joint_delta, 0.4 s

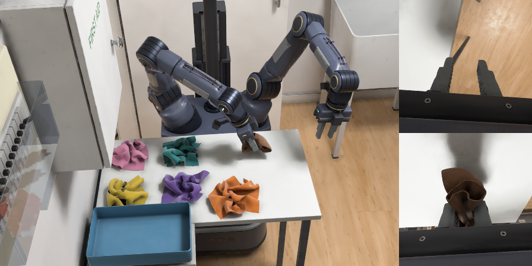R joints -28 35 19 93 -12 51 -40, 393 128 930, 2 40 -92, -100 0 -2, 18. L joints 23 12 12 79 -13 87 -1, 434 362 1000, 0 -17 -99, -17 97 -17, 34. Torso joints 396. Base. Camera 1709 -53 2169, -75 -1 -66, 3 100 -5

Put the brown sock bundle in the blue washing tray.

R465468466467486561588499 B500500500
